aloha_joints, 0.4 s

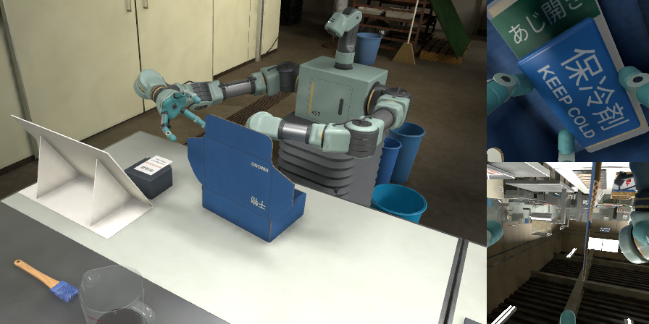R joints 76 37 -41 62 -81 92 32, 637 -167 300, 16 96 -21, -86 24 44, 130, tips 0 -73 147, 63 37 146, -63 36 146. L joints 93 10 -93 84 -121 107 39, 515 -12 58, 0 0 -100, 100 -3 0, 80, tips 0 59 146, 38 -22 146, -34 -22 146. Torso joints 261. Base. Camera 1439 616 803, -70 -52 -49, -61 79 4
[1.623, 0.169, -1.617, 1.467, -2.112, 1.861, 0.675, 0.56, 0.000, 0.059, 0.146, 0.038, -0.022, 0.146, -0.034, -0.022, 0.146, 1.330, 0.646, -0.720, 1.082, -1.406, 1.609, 0.555, 0.92, 0.000, -0.073, 0.147, 0.063, 0.037, 0.146, -0.063, 0.036, 0.146, 0.261, 0.000, 0.000, 0.000]

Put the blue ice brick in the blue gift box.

[1.623, 0.175, -1.618, 1.470, -2.113, 1.859, 0.673, 0.45, 0.000, 0.042, 0.146, 0.038, -0.013, 0.145, -0.033, -0.010, 0.145, 1.330, 0.646, -0.720, 1.084, -1.408, 1.608, 0.557, 0.92, 0.000, -0.073, 0.147, 0.064, 0.037, 0.146, -0.064, 0.037, 0.146, 0.261, 0.000, 0.000, 0.000]
